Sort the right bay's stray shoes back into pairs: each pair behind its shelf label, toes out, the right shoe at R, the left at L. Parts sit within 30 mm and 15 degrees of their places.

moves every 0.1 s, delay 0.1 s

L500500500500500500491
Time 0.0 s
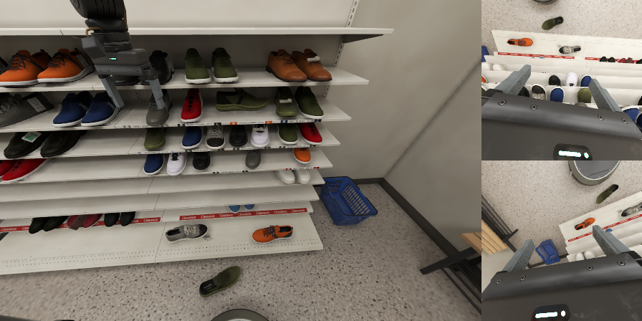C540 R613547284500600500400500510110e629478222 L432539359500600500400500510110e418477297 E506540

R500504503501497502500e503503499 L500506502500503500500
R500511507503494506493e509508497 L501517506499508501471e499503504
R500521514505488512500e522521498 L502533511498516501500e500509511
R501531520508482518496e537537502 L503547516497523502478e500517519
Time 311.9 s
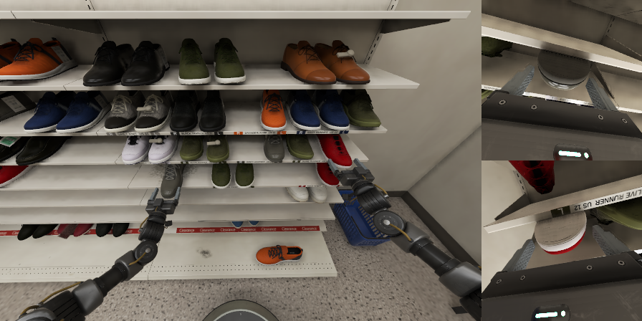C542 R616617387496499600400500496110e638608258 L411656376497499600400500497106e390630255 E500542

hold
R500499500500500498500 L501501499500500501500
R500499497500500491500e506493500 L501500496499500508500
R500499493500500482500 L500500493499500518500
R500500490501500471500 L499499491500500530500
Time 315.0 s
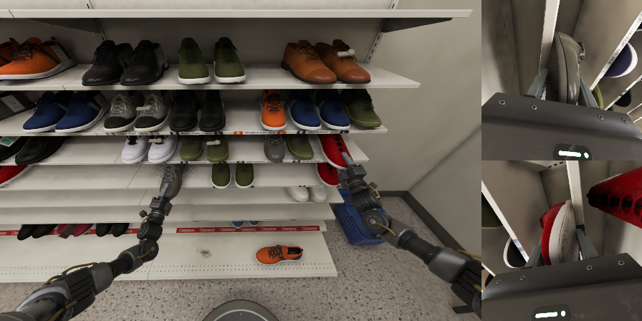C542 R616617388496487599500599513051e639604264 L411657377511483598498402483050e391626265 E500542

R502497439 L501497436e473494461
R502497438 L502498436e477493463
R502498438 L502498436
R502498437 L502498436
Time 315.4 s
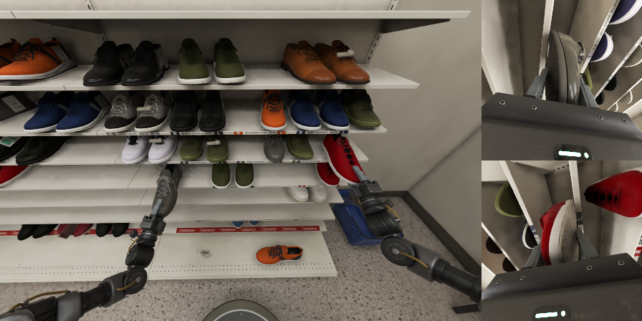C542 R617617362496488599500599512051e650595244 L412656350511483598498401484050e378623246 E500542

R502497437 L501496436e488494457
R502496438 L502495438e492495453
R502496440 L502495447e497496454
R501498444 L505495458e503499460
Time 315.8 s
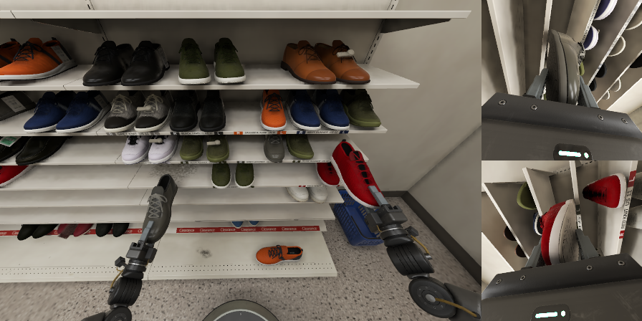C542 R618616340496488599500599512051e654587235 L413656327511485598498401485050e374621232 E500542

R497505457e499499478 L515491475e506502476
R491513471e492515475 L528487489
R482527485 L542481498
R473538494502501501500 L553476501
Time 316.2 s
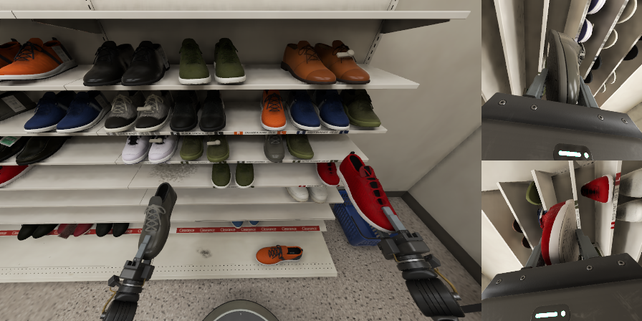C542 R616619320496488599500599512051e653589224 L421652315511485598498401485050e377622221 E500542

R467546498 L559474501
R465548499 L560473501
R464549498 L560473500
R466546499501501500500 L559473501e538523507
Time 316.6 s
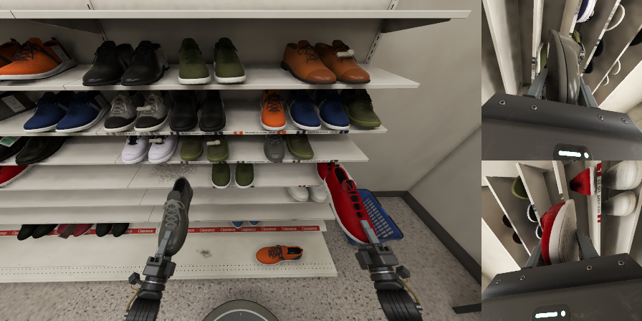C542 R604636319497487599499599513051e642606220 L442643315511485598498401485050e385628221 E500542

R474536499 L559473501e542523508
R481525499 L560473501502501500500e548522508
R491511500 L560474500e552520506
L560473500e556518506
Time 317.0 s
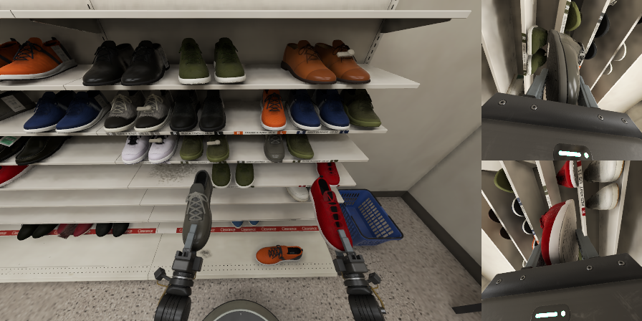C542 R593652319498486599499599514051e628621219 L469632316511485598498401485050e408640224 E500542

L560473500e559515506
L559474501e560510506
R500499499 L559474500e560506506
L554475500e556502506
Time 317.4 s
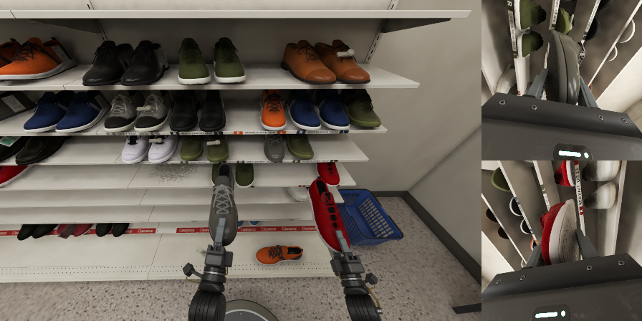C542 R592652319498487599499599513051e628621219 L491623316511485598498401485050e427644226 E500542

L543480500e544499505
L529486500e529498504
L514492500
hold
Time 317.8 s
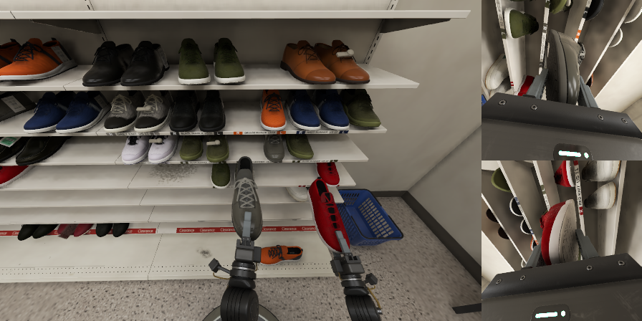C542 R592653319498487599499599513051e627621219 L509615317511484598498401485050e446644228 E500542

hold
hold
hold
hold
R500498500
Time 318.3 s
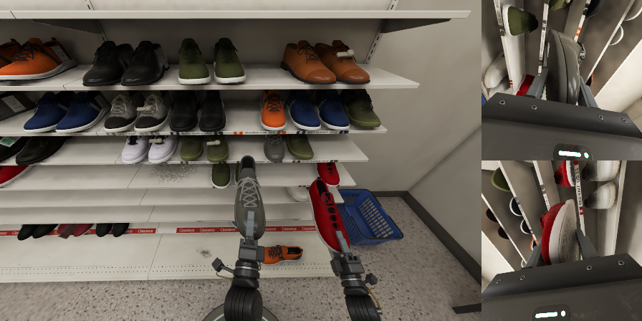C542 R593653319498487599499599513051e628621219 L510614317511484598498401485050e448644228 E500542

hold
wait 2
R501499509502499500500 L500498511
R501499520 L501498524
R501500532 L501498539503500499500
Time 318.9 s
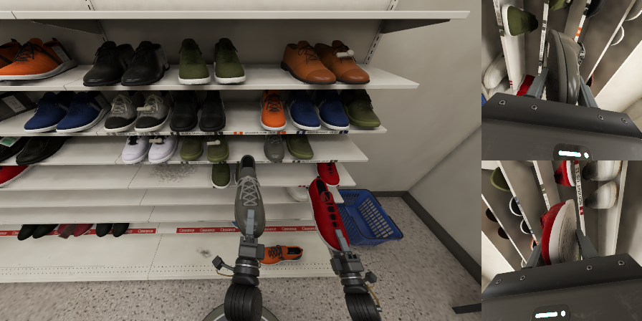C541 R593653323497486599499599514051e628622222 L510614322512484598498401485050e448644232 E500542

R500501538 L501499546
R500501541 L499499547503499500500
R499503541501499500500e493507530 L499501544e501496537
R499504544 L499503545
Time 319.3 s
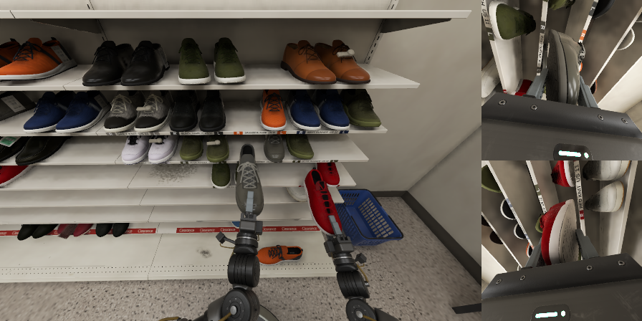C542 R593654337497486599499599514051e625624229 L510615338511483598498401483050e450643242 E500542

R499506548 L498505550502500500500
R499505552 L498505554
R499502553 L498504556
R499500554 L498502558
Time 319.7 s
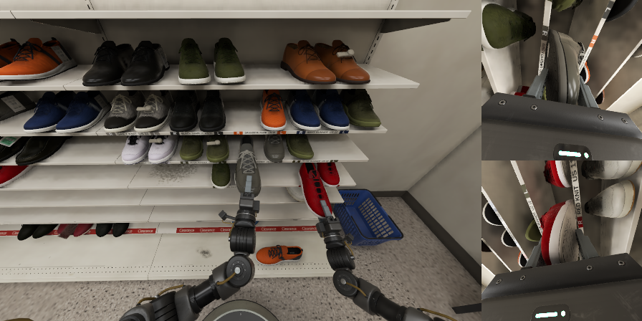C542 R592656357496486599499599514051e620628243 L510617359511483598498402483050e450641257 E500542

R499499553 L498500558
R499499548 L498498554
R499499540 L498499546
R499499530 L498499536
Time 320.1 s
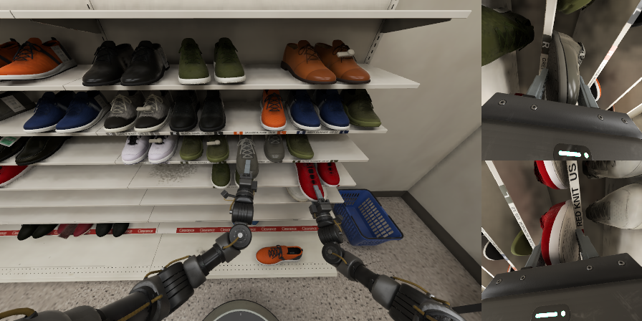C542 R592657378496486599499599514051e611630259 L510618382511482598498402483050e454635272 E500542

R499499521500501500540 L499500525501500500540
R500499511500501500540 L499500513501500500540
R500499504500500500540 L499500504501500500540
R500500500500500500540 L499501501501500500540
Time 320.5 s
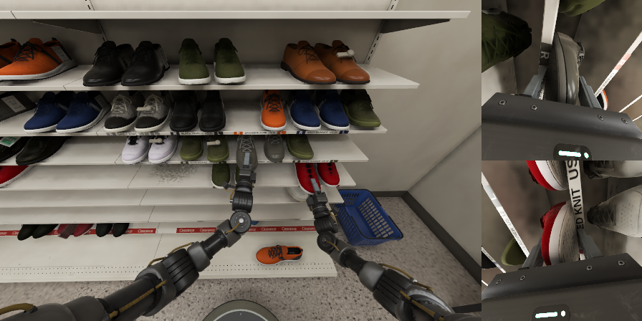C541 R592656387497486599499599514064e606630268 L509617391511482598498402482065e456630281 E500542

R500503501500500500538 L500503503501500500538
hold
hold
hold
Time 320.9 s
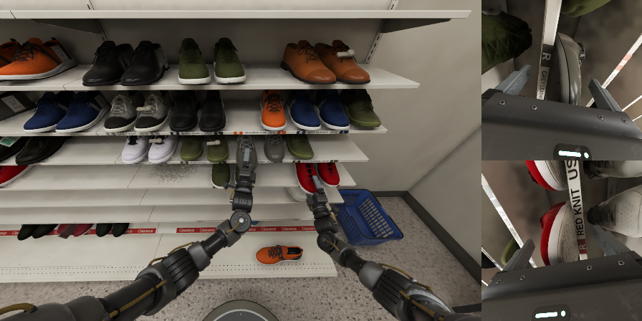C542 R592657386497486599499599514110e606630267 L509618391511481598498402481110e456630280 E500542

R500499501 L500499500499500500500
R500500510497500500500 L500499510497500500500
R500499521495500500500 L499498521494500500500
R499498529494500500500 L499497530491500501500
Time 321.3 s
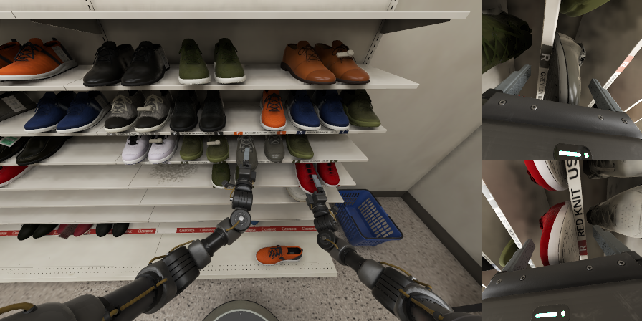C542 R592656391497489599499599511110e606629271 L509618395511485598498401485110e457628283 E500542

R499498532493500500500 L499496534490500501500
R499498530493500500500 L499497531491500501500
R500498522494500500500 L499498522493500501500
R499499502496500500500 L498498502496500501500
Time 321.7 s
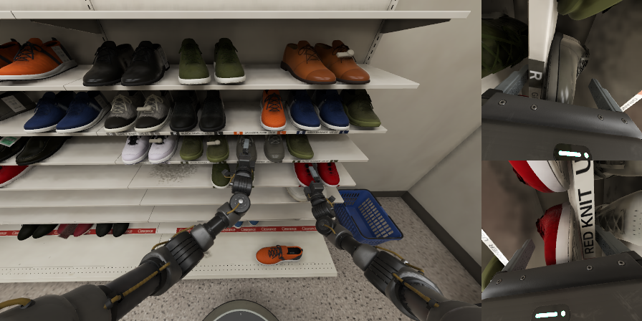C542 R591656402497498600499600502110e604625279 L509617407511497599499400497110e459622291 E500542

R500499481 L497499480
R501500459e528503467 L495500457
R502499446 L493499443500500500500
R502500440 L493500436e480527461
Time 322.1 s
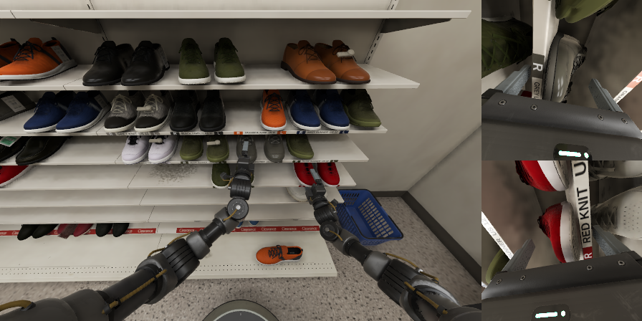C542 R592656389497500600500600500110e614625268 L507616393512499599500400499110e454630282 E500542

R501500438 L492500435
R501500439500499499500 L489502439
R498502442500498498492 L484504446
R492507455498496497500 L473508457
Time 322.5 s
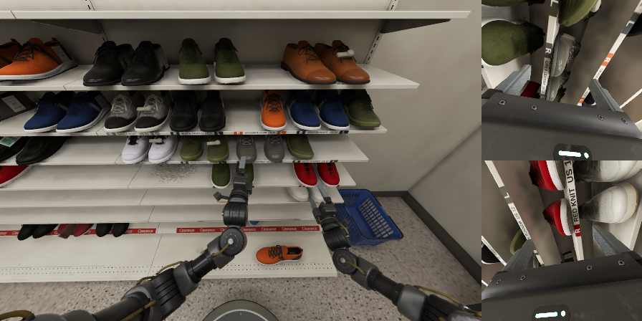C542 R592656364496501600501600499110e624624249 L503617368512499599500400499110e447639266 E500542

R482513468495492494476 L460514466500500500496
R471521487492487490500 L450518472500501500500
R462529499488483486461 L445520473501501500494
R458534506486480484500 L443521473501501500500
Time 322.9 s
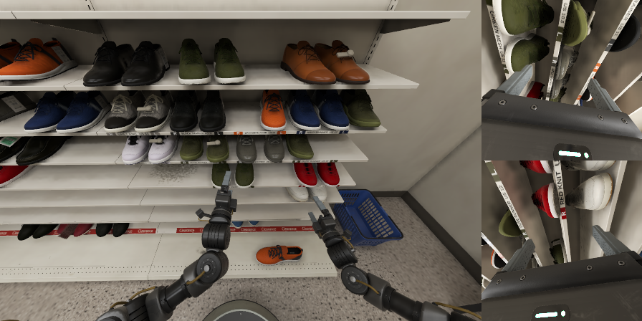C542 R584663356483511598512599491110e627622245 L487623356513500599500400500104e433642256 E500542

R460535506485479482460 L444520473e436492472
R467536504484479481500 L445520473500501500500
R475535500484479480465 L445520474500501500496
R486534495485479478500 L444520474
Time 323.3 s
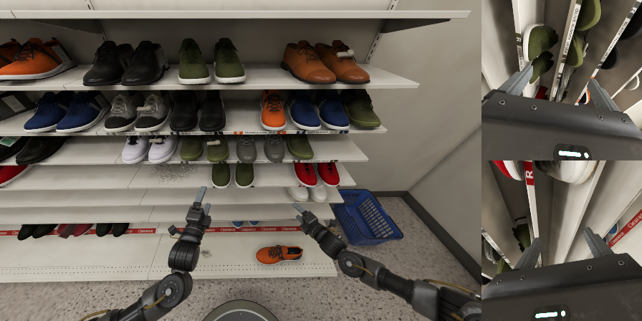C542 R568677358463537585540589479073e629619256 L464631345514499599500400499100e407639243 E500542

R496533492486480477500 L444520473
R505530490486482477500 L445520473500501500500
R513527488486482476500 L445520473500501500496
R521523487486483475500 L446520474e459467481
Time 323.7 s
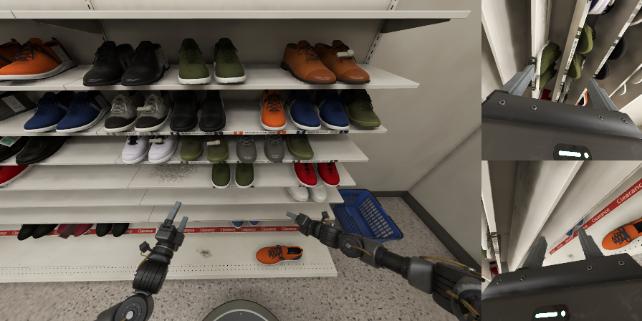C542 R567690354459565564572566479059e630612268 L441639334516499599500400499096e384629231 E500542

R530519487487484475500 L449519476500501500500
R539514488487485475500 L460514481
R546511487487485474500 L472510487
R549508488487486475500 L486505493
